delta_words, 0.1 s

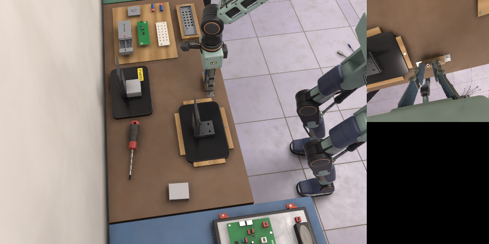R 70 971 764, 0 100 0, -13 0 99, 24. Base. Camera 1809, -2 85 52, 100 2 0

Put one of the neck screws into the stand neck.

R right 0 close 24
